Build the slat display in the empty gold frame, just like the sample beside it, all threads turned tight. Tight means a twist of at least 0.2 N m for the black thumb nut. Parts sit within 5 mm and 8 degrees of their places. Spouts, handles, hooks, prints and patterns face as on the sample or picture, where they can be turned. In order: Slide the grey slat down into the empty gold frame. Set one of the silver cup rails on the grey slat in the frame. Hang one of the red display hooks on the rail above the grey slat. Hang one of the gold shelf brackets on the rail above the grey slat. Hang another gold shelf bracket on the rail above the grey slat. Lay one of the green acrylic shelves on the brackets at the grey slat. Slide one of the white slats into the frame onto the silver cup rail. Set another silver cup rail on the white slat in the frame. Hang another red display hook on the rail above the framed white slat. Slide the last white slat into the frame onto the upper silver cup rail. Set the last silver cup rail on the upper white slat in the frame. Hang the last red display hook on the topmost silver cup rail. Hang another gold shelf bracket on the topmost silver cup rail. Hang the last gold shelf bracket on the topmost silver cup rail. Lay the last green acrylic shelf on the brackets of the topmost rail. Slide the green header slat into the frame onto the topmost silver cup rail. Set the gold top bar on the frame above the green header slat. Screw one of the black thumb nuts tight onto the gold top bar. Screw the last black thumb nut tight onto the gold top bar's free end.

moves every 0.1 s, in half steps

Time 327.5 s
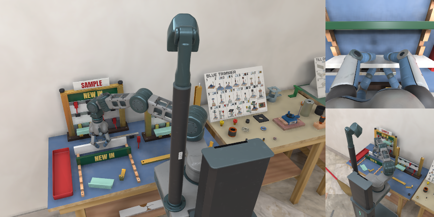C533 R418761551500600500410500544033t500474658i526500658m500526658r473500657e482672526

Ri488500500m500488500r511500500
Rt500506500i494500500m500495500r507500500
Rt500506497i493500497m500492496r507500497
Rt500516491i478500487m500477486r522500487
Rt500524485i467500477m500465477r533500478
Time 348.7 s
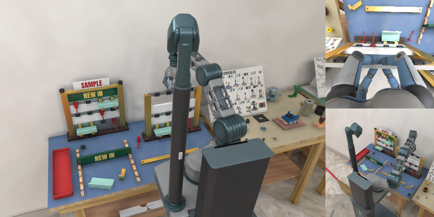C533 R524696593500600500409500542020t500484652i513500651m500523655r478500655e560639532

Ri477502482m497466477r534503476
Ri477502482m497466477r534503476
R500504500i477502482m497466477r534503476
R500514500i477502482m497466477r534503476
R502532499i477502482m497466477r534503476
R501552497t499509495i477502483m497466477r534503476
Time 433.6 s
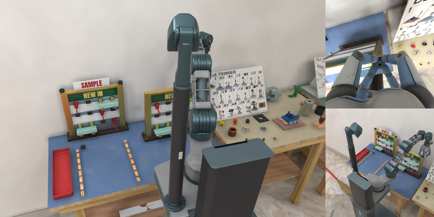C533 R563689607500600499570500428021t500480656i520500657m500521656r480500656e550632544

R498496501502612499500t500503499i493499497m500493497r507499497
R497496502500606500500t500499500i501500500m500501500r499500500
R497496502500568500500t500497500i503500500m500503500r497500500
Rt500495500i504500500m500504500r495500500
Rt500490500i509500499m500509500r490500500
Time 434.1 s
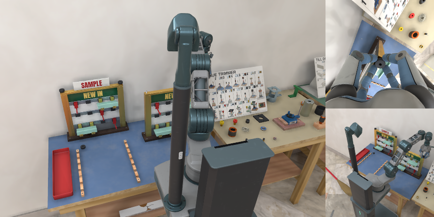C533 R563688608500600500506500400028t500477656i524500657m500525657r477500657e549632544

Rt500492501i509500500m500509500r492500501
R502500499500492500500i506500500m500506500
R502500499500454500500m500502500r498500500
R500500500500412500500t500499500
R500500500500392500500e508502497
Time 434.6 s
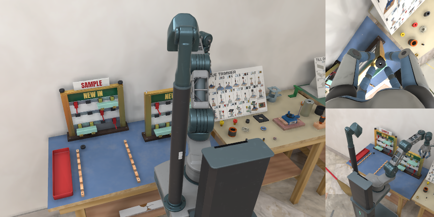C533 R563688608500600500538500407044t500469657i531500657m500532657r469500657e549632544

R500500500500388500500
R502500499500388500500
R500498500498388501500
R500500500498388501500
R502500499500388500500
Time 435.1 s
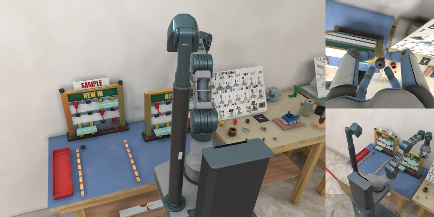C533 R563688608500600499599500485044t500469657i531500657m500532657r469500657e552631543

R500500500500388500500
R500500500500386500500
R500498500498386501500
R501498502498388501500
R500500500500390500500
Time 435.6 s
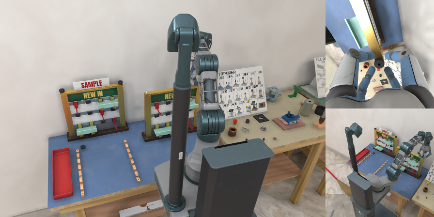C533 R563688608501600499562500578044t500469657i531500657m500532657r469500657e558631540

R500500500501388502500
R503498501499388503500
R501498502498388501500
R498498501500390500500
R498496501500390500500
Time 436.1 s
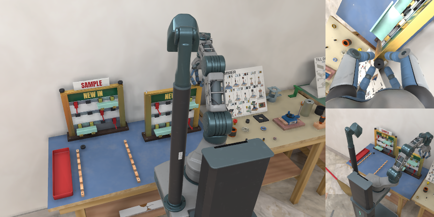C533 R562689608501600500464501593044t500469657i531500657m500532657r469500657e565630536

R503496501500388500500e503494493
R501496502500388500500e497494499
R498498501500388500500e497496499
R500500500500388500500
R500500500500388500500e500496500
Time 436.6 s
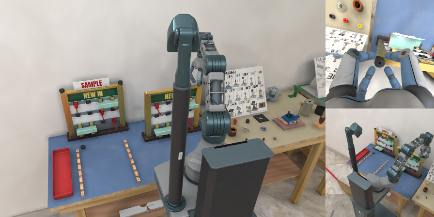C533 R563688608500600500401500516044t500469657i531500657m500532657r469500657e566629536

R500500500500388500500
R497500499500388500500e502498499
R502500499500388500500t500505500i495500500m500495500r505500500e502500499
R500500500500388500500t500511500i489500500m500489500r511500500e500500500
R500500500500396500500t500511500i489500500r511500500
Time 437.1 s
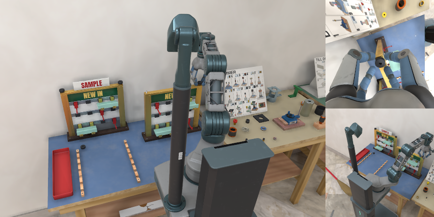C533 R563688608500600500436500423036t500473657i528500657m500528657r472500657e566629536

R500500500500434500500t500510500i489500500m500489500r511500500e503502498
R503500501502476499500t500500499i497500498m500499499r501500499
R498500501t500504496i490500494m500491494r508500494
Rt500509493i483500489m500484490r515500490
Rt500509495i484500491m500485492r514500492
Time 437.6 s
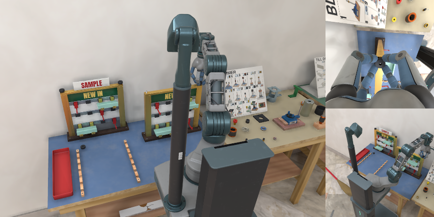C533 R563689608500600500462500408023t500480655i522500657m500522656r480500655e566629536

R498496501500508500500t500510495i481500490m500483491r516500491
R500496500500546500500t500511494i479500488m500480489r518500490
R500496500500588500500t500512494i478500487m500479488r519500489e498500501
R500496500500610500500
R498496501500614500500
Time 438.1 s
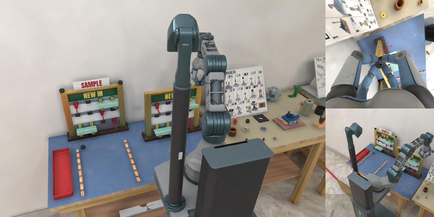C533 R563689608500600500420500440022t500480655i521500656m500521655r481500655e566629536

R497496499500614500500i478500488
R497496499501612502500e495492496
R497496499501612502500
R497496499500612500500
R497496499500612500500
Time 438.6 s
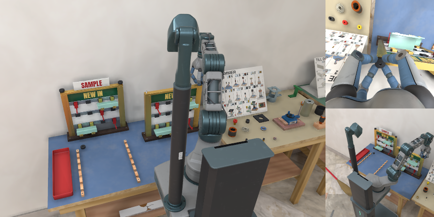C533 R563689608500600500408500539022t500480655i522500656m500521655r481500655e563628536

R496496500500612500500
R496496500500612500500
R496496500501612502500
R496496500501612502500
R497496502500612500500
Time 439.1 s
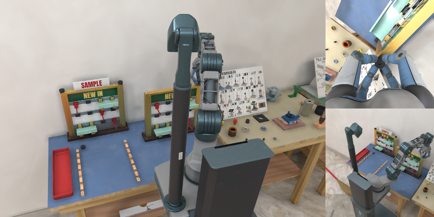C533 R563689607499600500487500599022t500480655i521500656m500521655r481500655e560627535

R497496502500612500500
R495496503502612499500
R495496503502614499500
R495496503500614500500
R498496504501612502500
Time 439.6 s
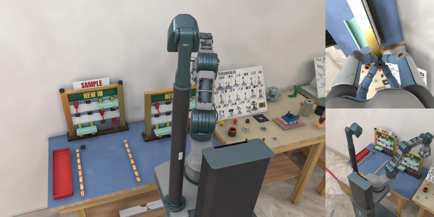C533 R563689607500600500580500561022t500480655i521500656m500521655r480500655e556627536

R498494504503612501500
R498494504502612499500
R498496504500612500500
R498494504502612499500
R498494504502612499500e489500502
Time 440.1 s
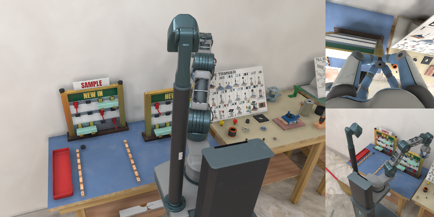C533 R563689607500600500596500472022t500480655i521500656m500521655r480500655e552627536

R498494504502612499500
R499494503503612501500t500508496i484500492m500484492r515500493
R499494503502614499500t500503499i494500498m500495498r505500498
R499494503500606500500t500499500i501500500m500501500r499500500
R498496501500566500500t500497500i503500500m500503500r497500500
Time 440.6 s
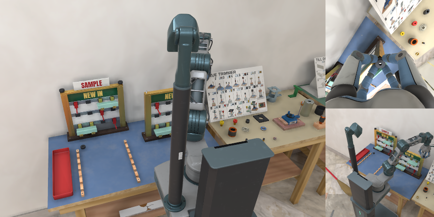C533 R563689608500600500516499401024t500480655i522500657m500523656r479500656e548628537

Rt500495500i505500500m500504500r495500500
R500498500500504500500t500492501i507500500m500507500r492500501
Rt500492502i507500500m500507501r492500501
Rm500505501r494500501
Rt500497501
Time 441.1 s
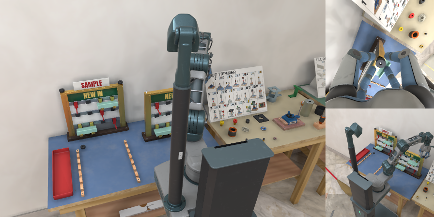C533 R563688608500600500505500400041t500470657i531500657m500530657r471500657e548629537

Ri501500501r498500501
R500500500501474502500
R500500500501430502500t500499500
R502500499500400500500
R500500500500390500500
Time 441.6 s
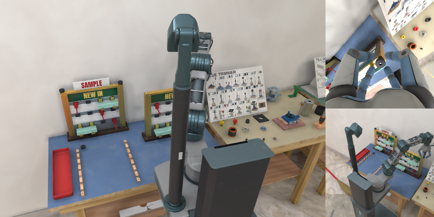C533 R563688608500600500538500407043t500469657i532500658m500531657r469500657e549628537

R500500500500388500500
R502500499500386500500e516494499
R502500499500388500500
R500500500500388500500
R500500500499388498500
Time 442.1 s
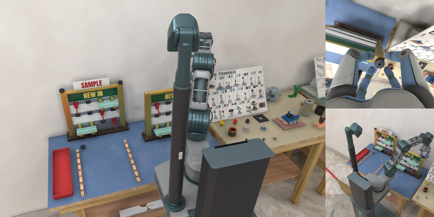C533 R563688608500600500600500496043t500468657i532500658m500531657r469500657e552627536

R500502500499388498500e516500499
R500500500500386500500
R502500499498386501500
R500498500498388501500
R498500501500388500500
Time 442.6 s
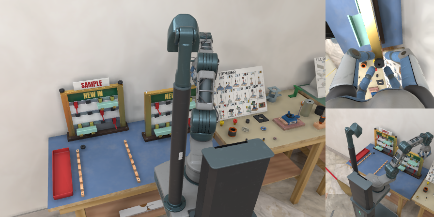C533 R562688608500600499554500584044t500468657i532500658m500531657r469500657e557627536

R502500499500388500500
R502500499499388498500
R498500501499388498500
R498500501500388500500
R499500498500386500500
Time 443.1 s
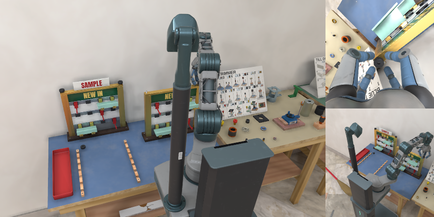C533 R562688608501600500455500589044t500468657i532500658m500531657r469500657e559627536

R502500499500386500500
R500500500499388498500
R500502500499388498500
R499500498500388500500
R500500500500388500500
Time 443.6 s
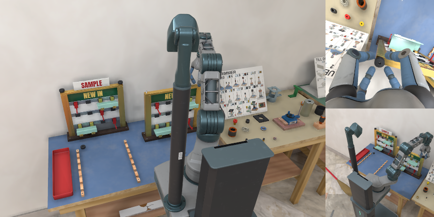C533 R562688608501600500400501506044t500468657i532500658m500531657r469500657e561628535

R500500500500388500500
R500500500499388498500
R500500500500386500500t500511500i487500500m500489501r512500500
R500500500500388500500
R500500500500412500500t500512500i487500500m500489500r512500500
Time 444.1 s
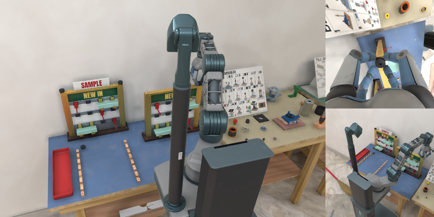C533 R563689608500600501436501423035t500473657i527500658m500527658r473500658e564628535

R500500500500456500500t500501499i496500498m500497498r503500498
Rt500504496i489500493m500490494r509500494
Rt500511493i478500487m500481488r518500489
Rt500515492i474500484m500476486r523500487
R500496500500526500500t500513493r521500488
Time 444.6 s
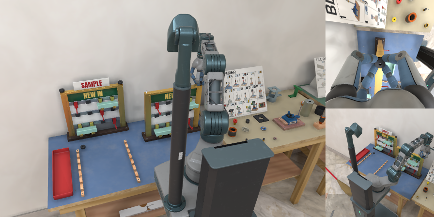C533 R563689607500600500462500408022t500480655i522500657m500521656r481500656e565628535

R501496502500570500500i475500486
R498496501500602500500t500510495i479500489m500481490r517500491
R498496501500612500500t500511494i477500487m500479488r519500489
R498496501500614500500t500512494i475500486m500478488r520500489
R498496501503614501500
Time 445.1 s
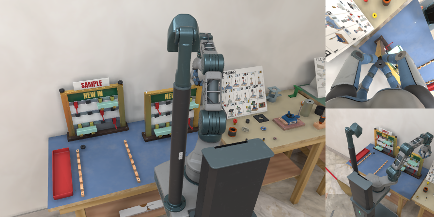C533 R563689608500600499405500468022t500480655i522500657m500521656r481500656e563628536

R498496501503614501500
R498496501500612500500
R498496501498612501500
R497494499501614502500
R497494499501614502500
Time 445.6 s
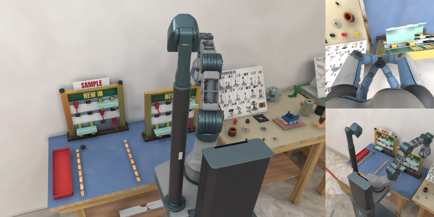C533 R563689608500600500418500557022t500479655i522500657m500520656r481500656e561627535

R496494500500612500500
R496494500500612500500
R496494500502612499500
R497494502502612499500
R497494502501612502500
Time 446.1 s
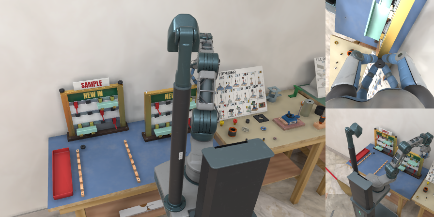C533 R563689607500600500518500598022t500479655i521500657m500520656r480500656e557627535

R497494502501614502500
R497494502500614500500
R497494502502612499500
R497494502502612499500m501479488r521499488
R497494502503612501500
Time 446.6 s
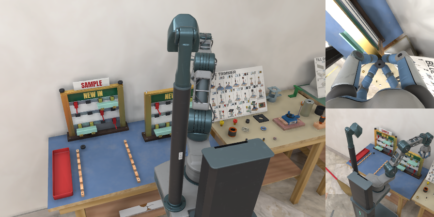C533 R563689607500600500594500534022t500479655i521500657m500520656r480500656e553627536

R496494505503612501500
R498494504502612499500
R498494504500614500500
R498492504503614501500
R498492504503612501500e488502500
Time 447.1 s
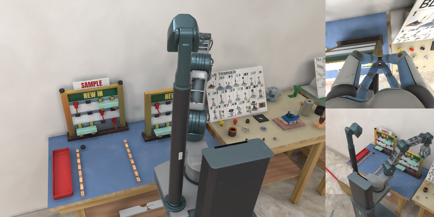C533 R563689607500600500577500436022t500480655i521500657m500521656r480500656e549628537

R498492504502612499500t500506497i487500494m501489494r511500494e486506504
R498492504502612499500t500499500i499500500m500499500r499500500e469514510
R499492503502588499500t500498500i502500500m500502500r498500500e467518511
R498494501503544501500t500496500i504500500m500503500r496500500e483510503
Rt500492501i507500499m500506499r492500500
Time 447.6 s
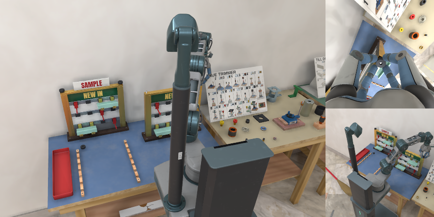C533 R562688608500600500508500400027t500478655i524500658m500525657r478500656e544631538

R501502497500502500500i508500499m500507499r492500501
Rt500494502i506500500m500506500r493500501
Rm500503501
R502500499500474500500t500498501
R500500500500430500500e516492495
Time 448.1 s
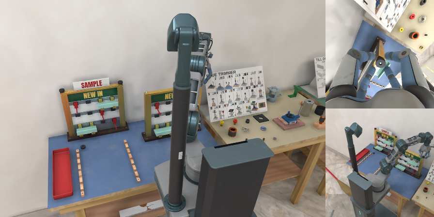C533 R563688608500600501512501401043t500470657i531500657m500531657r470500657e544631538

R500500500499398498500t500499500e518486496
R502498499499388498500
R502498499499388498500
R500498500500388500500
R498500501500388500500
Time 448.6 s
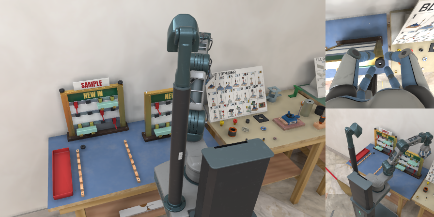C533 R563688608501600501590500456044t500469657i531500657m500531658r469500657e548628537

R500500500499388498500
R500500500499386498500
R500500500500386500500
R502500499500388500500
R502498499500388500500
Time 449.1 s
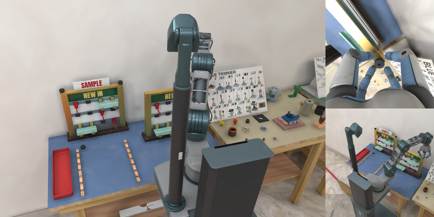C533 R563688608500600501583499555044t500469657i531500657m500531658r469500657e551627536

R498500501499388498500
R501500502499388498500
R500500500499388498500
R500500500500388500500
R500500500500388500500
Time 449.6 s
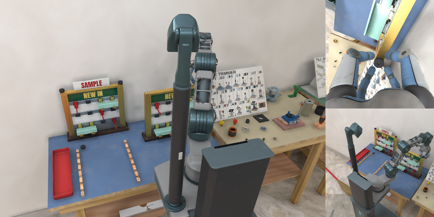C533 R562688608500600501494499600044t500469657i531500657m500531658r469500657e555627535

R502500499499388498500
R500500500499388498500
R498500501500388500500
R500500500500388500500
R502500499499388498500
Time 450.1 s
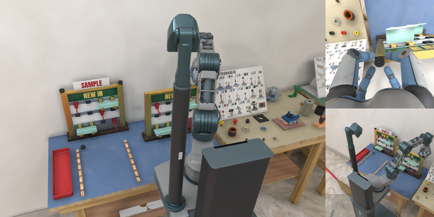C533 R563688608500600501411499546044t500469657i531500657m500531658r469500657e559627535

R500500500499386498500
R500500500500386500500
R502500499500388500500
R500500500502388499500
R497500499502388499500t500511500i489500500m500488500r511500500
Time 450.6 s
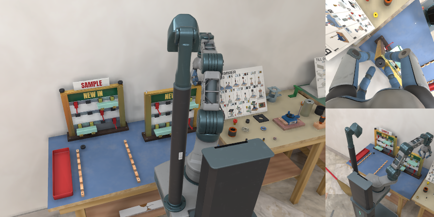C533 R563689608500600501416500446044t500469657i531500657m500531658r469500657e562627535

R500500500499388498500
R502500499499412498500t500512500i488500500m500488500r511500500
R500500500500456500500t500502499i497500499m500496498r503500499
Rt500506496i490500494m500489494r509500495
Rt500512493i480500489m500480488r517500490
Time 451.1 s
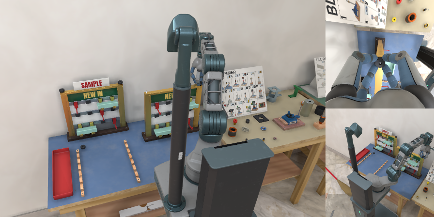C533 R563688608500600500462500408025t500478658i523500658m500522658r479500657e564628535

Rt500511494i482500490m500482490r515500491
R500498500500526500500t500513493i478500488m500478487r519500489
R500498500500568500500m500479488r518500490
R498498501500600500500
R498498501500612500500t500515493i476500487m500475486r521500488
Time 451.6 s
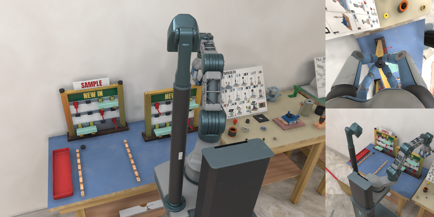C533 R563689608500600500427500432022t500480656i522500656m500520656r481500655e562628535

R498498501500614500500t500517491i473500484m500473484r524500486
R498498501500612500500t500519490i470500481m500470481r527500483
R497498499501612502500
R497496499501612502500
R497496499500612500500
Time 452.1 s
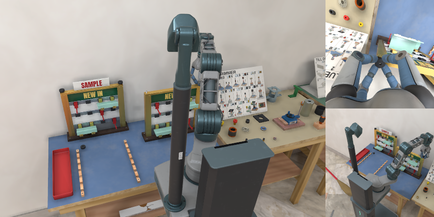C533 R563689608500600500404500529021t500480656i521500656m500520656r481500655e560627535

R496496500500614500500
R496496500500614500500
R496496500500612500500
R497496502500612500500
R497496502500612500500
